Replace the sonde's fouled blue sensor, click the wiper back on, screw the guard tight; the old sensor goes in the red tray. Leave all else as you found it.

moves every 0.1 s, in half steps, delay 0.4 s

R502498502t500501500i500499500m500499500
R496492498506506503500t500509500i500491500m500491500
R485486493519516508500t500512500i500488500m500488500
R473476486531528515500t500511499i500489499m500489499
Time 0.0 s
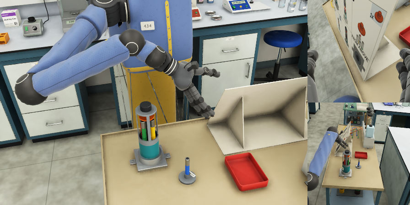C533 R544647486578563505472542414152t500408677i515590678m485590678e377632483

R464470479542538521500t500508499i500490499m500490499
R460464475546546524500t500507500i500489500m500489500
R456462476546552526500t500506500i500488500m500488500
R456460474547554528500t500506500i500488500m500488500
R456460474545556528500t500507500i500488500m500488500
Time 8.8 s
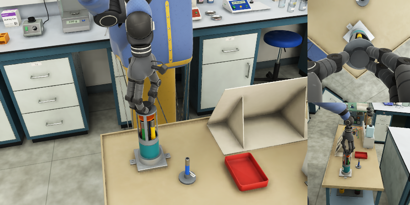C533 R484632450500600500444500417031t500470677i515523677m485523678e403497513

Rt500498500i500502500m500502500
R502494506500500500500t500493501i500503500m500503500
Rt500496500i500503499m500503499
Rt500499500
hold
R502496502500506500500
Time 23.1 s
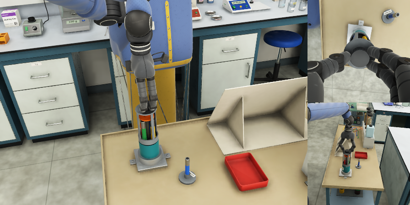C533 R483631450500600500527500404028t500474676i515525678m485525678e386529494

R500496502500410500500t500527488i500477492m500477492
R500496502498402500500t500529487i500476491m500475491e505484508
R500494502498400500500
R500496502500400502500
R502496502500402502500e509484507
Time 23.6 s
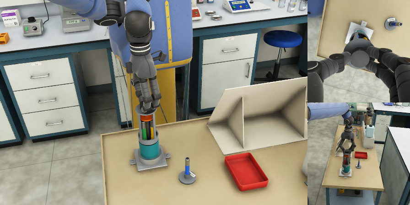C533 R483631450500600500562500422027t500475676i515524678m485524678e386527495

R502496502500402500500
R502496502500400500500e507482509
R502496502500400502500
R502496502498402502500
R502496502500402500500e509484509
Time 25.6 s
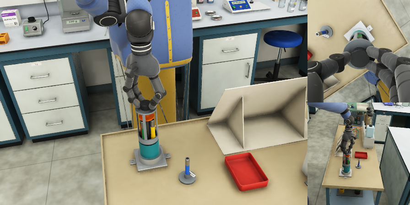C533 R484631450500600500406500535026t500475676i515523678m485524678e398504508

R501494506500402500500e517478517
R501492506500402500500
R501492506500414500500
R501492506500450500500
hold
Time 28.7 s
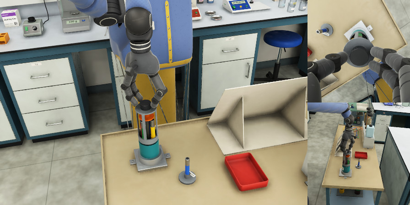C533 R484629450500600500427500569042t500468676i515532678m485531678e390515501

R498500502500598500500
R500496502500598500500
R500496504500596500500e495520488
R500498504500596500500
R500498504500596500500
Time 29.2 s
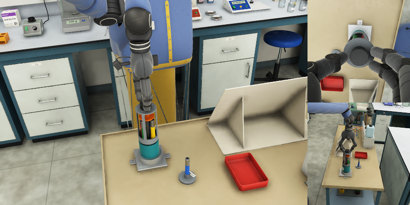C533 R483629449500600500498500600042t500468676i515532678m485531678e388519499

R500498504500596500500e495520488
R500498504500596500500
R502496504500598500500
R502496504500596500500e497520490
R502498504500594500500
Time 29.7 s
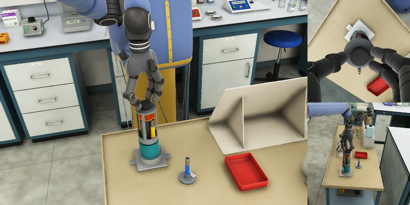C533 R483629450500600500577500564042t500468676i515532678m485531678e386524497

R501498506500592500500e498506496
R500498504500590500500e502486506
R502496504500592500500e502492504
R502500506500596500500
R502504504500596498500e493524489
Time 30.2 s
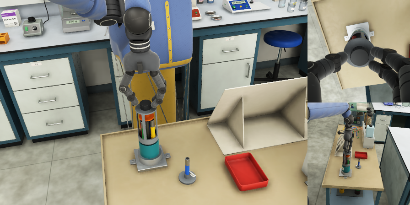C533 R483629450500600500598500480042t500468676i515532678m485531678e385527495

R502504502500596498500
R504502504500586498500e497518490
R502500504500550500500
hold
hold
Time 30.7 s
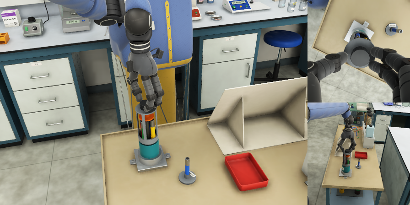C533 R483630450500600500547500412042t500468676i515532678m485531678e385529494

hold
hold
hold
hold
R500498504
hold
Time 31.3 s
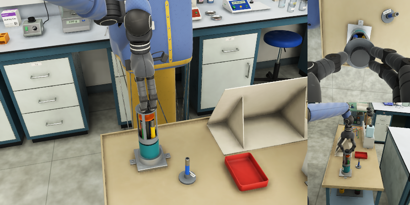C533 R483630450500600500527500404042t500468676i515532678m485531678e385530494

hold
Ri500499500m500499500
Rt500503500i500495500m500496500
R502496504
Rt500503500i500495500m500496500
Rt500503500i500495500m500496500
Rt500503501i500501500m500496501
Rt500503501i500501500m500501501
Rt500504501m500501500
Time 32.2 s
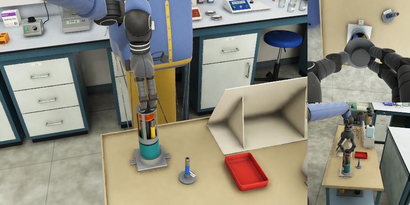C533 R483630451500600500527500404036t500470676i515528678m485528678e385530494

Rt500505500
Rt500502499i500498499m500497499
R502498502t500512495i500489497m500488497
Rt500523490i500480494m500479493
R502498502500498500500t500530486i500476492m500475491
R502496502500470500500
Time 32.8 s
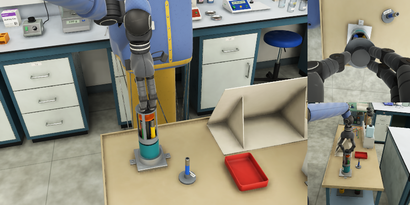C533 R483630451500600500527500404031t500475677i515529678m485527678e385530494

R500496502500432500500e500494504
R500496502500408500500
R500496502500402500500e505486508
R502496502500400502500
R502496504500402502500
R502496504500402500500e505484508
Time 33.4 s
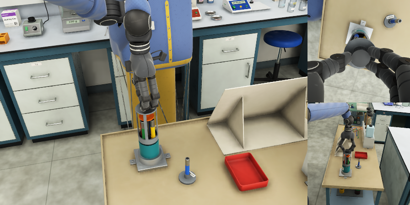C533 R483631450500600500556500417026t500476676i515526677m485525678e385528495

R502496504500400500500
R502496504500400502500
R502496504500400502500e509484507
R502496506500402500500
R502496506500402500500e509482509
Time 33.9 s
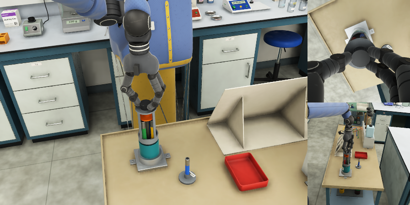C533 R482630450500600500600500495026t500476676i515526678m485525678e386523497

R502496506498402502500
R503496508498400502500
R503496508500400502500e511482509
R501496508500402500500e513478511
R501496508500400500500e511478511
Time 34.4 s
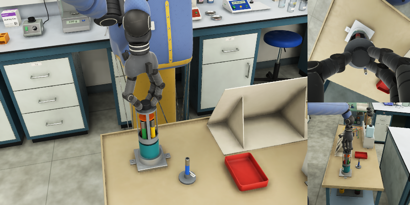C533 R483630449500600500557500582026t500476676i515525677m485524678e389518500

R501496508500400500500e513482509
R501496508500402502500e513482511
R501496508498402502500e513482511
R499496508498400500500e513480513
R499496508500402500500e513480513
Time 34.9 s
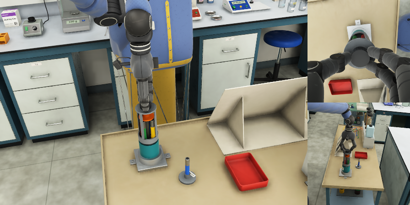C533 R484630449500600500477500597026t500476676i515525677m485524678e392512503

R499496506500402500500e515480513
R499496506500400500500
R499496506500400500500
R499496506500400502500e517476515
R499496506498402502500
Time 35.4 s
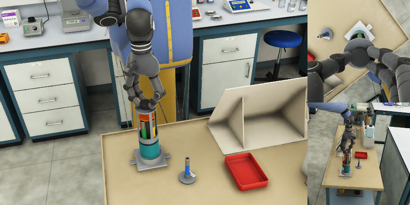C533 R484630450500600500409500542026t500476676i515525677m485524678e396505507

R499494506500402500500e520476518
R496492504500402500500
R498492504500416500500
R498492504500454500500
R502496504500486500500
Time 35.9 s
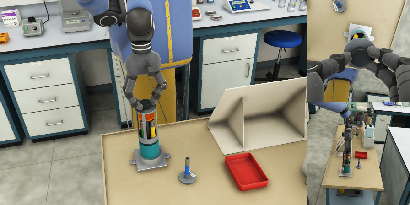C533 R484630450500600500412500453026t500476676i515525677m485524678e401499512

R502498502
hold
hold
hold
hold
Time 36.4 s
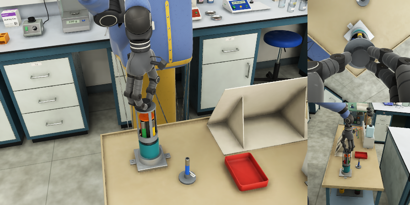C533 R483629451500600500444500417026t500476676i515525677m485524678e403496515

R502496504
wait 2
R502474502e490504499
R502450502e478508498
R502436504e469516493
R500438504e471524484
R502440502e479520488
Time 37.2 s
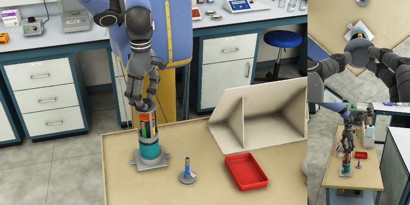C533 R484629451500600500444500417026t500476676i515525677m485524678e402496515

R502438502e494500501
R504438504
R504438506
R497444506500502502500
R489454509500506502500
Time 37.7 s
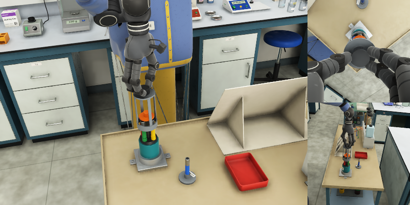C533 R483613450501600500444500417026t500476676i515525677m485524678e395498514

R469470519500516500500
R452486530500526500500
R441496537500532500500
R441502537500534500500
R447510535500534502500e445516515
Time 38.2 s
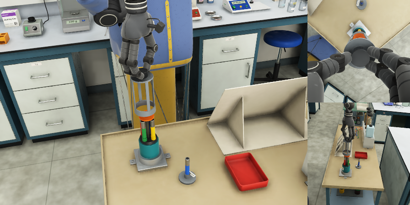C533 R482599452500600500441500419026t500476676i515525677m485524678e393494520

R454518530500534502500e453518512
R462528525502534502500e456524504
R466538523502534500500e457530494
R473548518500532500500
R479556516500532500500
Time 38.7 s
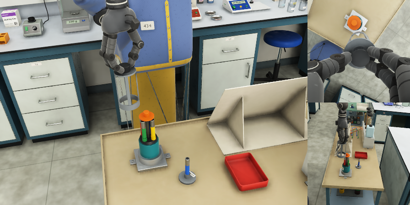C533 R466601460500600499420500441026t500476676i515525677m485524678e376497525

R485562511500534500500
R487566511500534500500
R489568511500532500500e480538478
R487568511500532500500
R489566511500534500500
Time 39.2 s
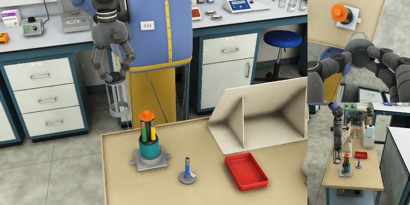C533 R458614465500600500405500468026t500476676i515525677m485524678e367506522

R487566509498534500500
R487568509498534500500
R489568511500532500500e473570466
R491564509500526500500e473570468
R493562507498520500500e482554475
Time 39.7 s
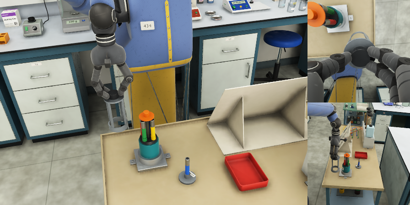C533 R455633467500600500400500499026t500476676i515525677m485524678e362517516

R499550506498512500500e491534483
R501540506e495526484
R502526504e497520488
R502518502e495514492
Re498510496
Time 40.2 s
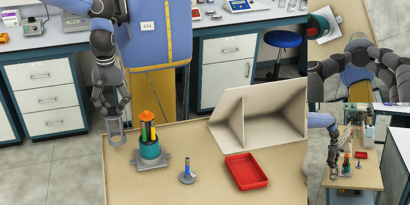C533 R452651469500600500403500524026t500476676i515525677m485524678e358530509

R500500502
hold
hold
Rt500516495i500489497m500489497
Rt500500499i500499500m500499500
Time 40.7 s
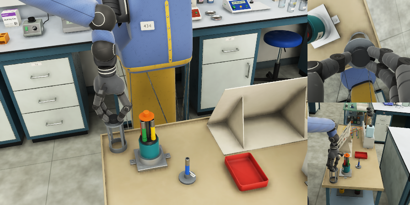C533 R452657469499600500403500524026t500476676i515525677m485524678e358532507

Rt500499500i500501500m500501500
Rt500498500i500503500m500503500
Rt500497500i500504500m500504500
Ri500504500m500504500
Rt500497500
R502496504i500501500m500502500
R502484504
R502464504500502500500t500499500
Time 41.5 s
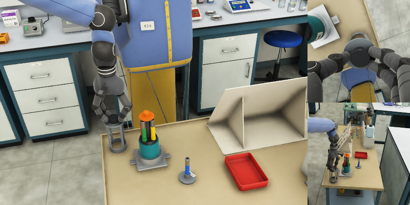C533 R452658469500600500403500524035t500471676i515529678m485528678e358533507

R506452499500508500500t500499500
R512458497500516500500t500499500e503484508
R517466493502530500500e512486501
R525468486502544500500e518490495
R531468483502552500500t500499500e519494488
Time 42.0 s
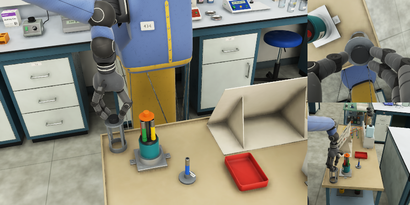C533 R452652469500600500404500527039t500469676i515531678m485530678e358530509

R533470483502554500500e521496486
R533470485502554500500e521494488
R531470485502554500500e521496488
R531468485502554500500e521496488
R531470483502554500500e521498488
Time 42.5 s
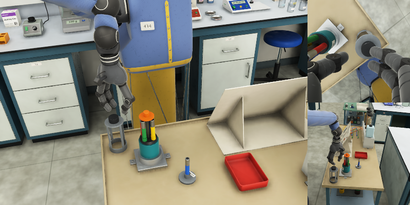C533 R458644465500600501421499562040t500468676i515531678m485530678e363527507

R533470483502554500500e521498488
R533468483502556500500e523498488
R531468485502554500500e523498488
R531470485502554500500e523498488
R533470485502554502500e527496488
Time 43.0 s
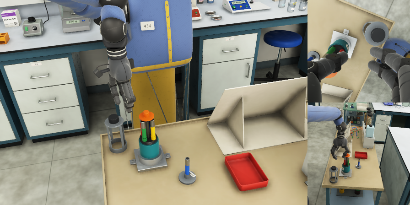C533 R466636460502600503462498592040t500468676i515531678m485530678e370524505

R533470483502554502500e536480495
R533474483502554502500e536472501
R535478483502556502500e534486493
R533492483502552502500e527506482
R529504484502546500500e522516478
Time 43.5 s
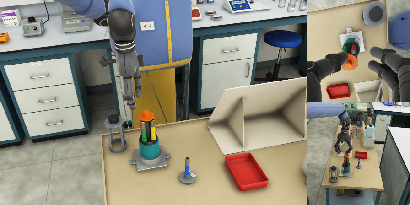C533 R474629455503600504512495599040t500468676i515531678m485530678e378521502

R521518488502536500500
R514530497500518500500
R506526501500506500500
R502510504
R502500504
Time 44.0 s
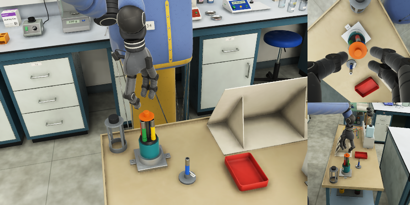C533 R482628450503600506554493584040t500468676i515531678m485530678e386521499

hold
hold
hold
hold
R500498502
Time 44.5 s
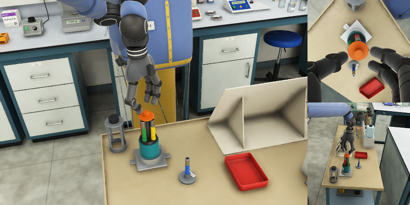C533 R483632450504600506556493582040t500468676i515531678m485530678e386523497

hold
R502498502
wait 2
R502512502t500504500i500496500m500496500
R504526500498500500500m500495500
R504526500t500504500i500496500
R502518500
R502516504t500509497i500493498m500494498
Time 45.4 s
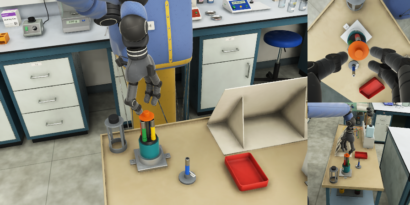C533 R483633449504600506556493582040t500468676i515530678m485530678e386524497

R502514504t500502500i500498500m500498500
Rt500507499i500495499m500494499
R500500502t500496502i500502501m500503501
hold
Rt500494502i500503501
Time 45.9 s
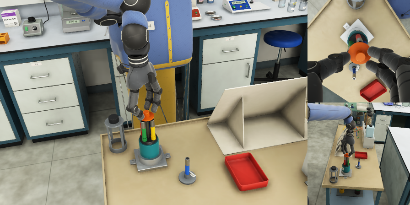C533 R483639449504600505556494583025t500476675i515524677m485523677e386527495

Rt500502501i500498501m500497501
Ri500497501
Rt500506500i500496501
Rt500506500i500495500m500494500
Rt500506500i500498500m500499500
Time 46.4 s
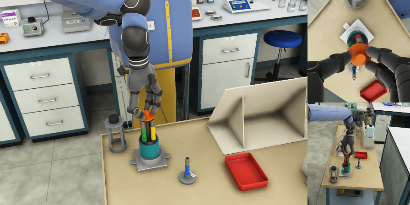C533 R483640449504600505556494583027t500474677i515524677m485524678e386527494

Rt500506499i500499499
Rt500502499i500497499m500498499
Rt500512495i500490496m500489496
Rt500522489i500482493m500480492
Rt500530484i500477490m500477490
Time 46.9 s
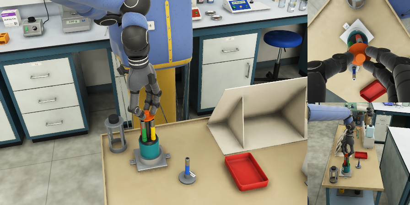C533 R483640449504600505556494582017t500480677i515521679m485520679e386527495

Rt500529485i500479491
Rm500482492
hold
hold
R502494506
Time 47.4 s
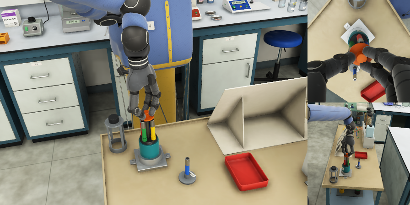C533 R483640448503600504556495583010t500482676i515516677m485512676e386527495

R502488506
R502482506e500494504
R502478506i500480492m500484493
R502474504
R500470502
R487474489500506500500t500524488
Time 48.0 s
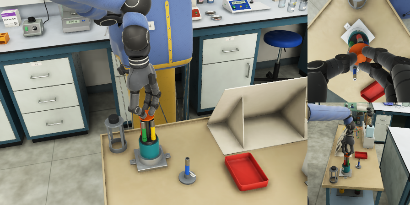C533 R483638449503600504556495583004t500486674i515515676m485510675e386526495

R474486474500512502500
R456508458500518502500
R445528448500524502500e479526492
R443548449498528502500e479534488
R452560456496528504500e483540483
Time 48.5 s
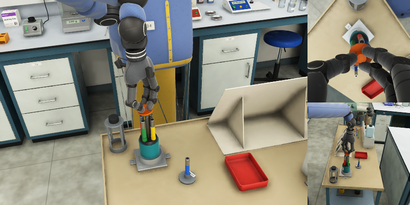C533 R480633446503600504560494580004t500487674i515515677m485510675e385524497

R463576465496528504500e486550479
R469584470496528502500i500479490m500483492e488556477
R472592472496526502500e488560475
R472594474496526502500e490560475
R474594476496528502500e492558477
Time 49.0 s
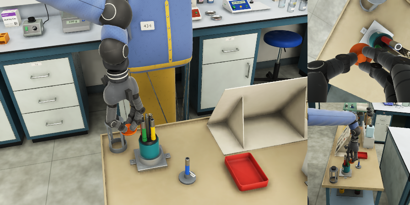C533 R467647433502600503577496563004t500487674i515515677m485510675e380533494

R474592476496528502500
R480584482496522500500
R487574489496514500500e488566481
R494556497498508500500e487566483
R500538500498502500500e489550489
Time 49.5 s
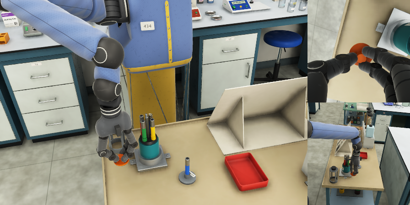C533 R458673425500600502591499542004t500487674i515515677m485510675e378548488

R502524502e499528492
R502516504
hold
R500500502
hold
